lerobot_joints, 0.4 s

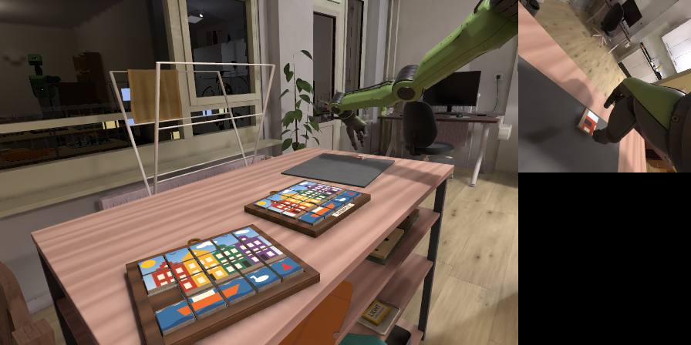R joints 32 49 35 -93 80, 325 -681 65, -26 13 -95, -52 -85 3, 33, tips 15 13 124, 15 80 125, 7 44 74, -10 41 66. Torso joints 811. Base. Camera 501 620 335, 20 -94 -29, -98 -19 -5
{"j1.pos": 31.9, "j2.pos": 48.6, "j3.pos": 35.4, "j4.pos": -92.7, "j5.pos": 80.0, "grip.pos": 35, "thumb_x.pos": 15.1, "thumb_y.pos": 13.4, "thumb_z.pos": 124.0, "index_x.pos": 14.9, "index_y.pos": 80.0, "index_z.pos": 125.2, "middle_x.pos": 6.6, "middle_y.pos": 43.6, "middle_z.pos": 73.8, "ring_x.pos": -10.0, "ring_y.pos": 40.5, "ring_z.pos": 66.0, "t1.pos": 810.9, "forward.pos": 0.0, "left.pos": 0.0, "turn_left.pos": 0.0}

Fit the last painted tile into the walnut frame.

{"j1.pos": 32.0, "j2.pos": 47.5, "j3.pos": 31.2, "j4.pos": -87.0, "j5.pos": 80.3, "grip.pos": 34, "thumb_x.pos": 15.3, "thumb_y.pos": 13.5, "thumb_z.pos": 124.0, "index_x.pos": 14.9, "index_y.pos": 80.2, "index_z.pos": 125.2, "middle_x.pos": 6.6, "middle_y.pos": 43.6, "middle_z.pos": 74.0, "ring_x.pos": -10.0, "ring_y.pos": 40.5, "ring_z.pos": 66.1, "t1.pos": 810.9, "forward.pos": 0.0, "left.pos": 0.0, "turn_left.pos": 0.0}
